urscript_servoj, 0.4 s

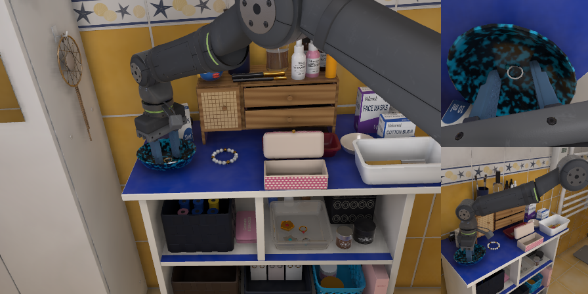R joints 0 78 33 0 69 -5, 788 -3 17, 0 0 -100, -8 100 0, 41. Camera 85 395 518, 67 -53 -52, -66 -75 -8
servoj([0.0041, 1.3615, 0.5703, -0.0002, 1.2103, -0.0810])
rq_move(161)

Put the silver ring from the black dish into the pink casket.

servoj([0.0059, 1.3222, 0.6076, 0.0001, 1.2111, -0.0390])
rq_move(221)
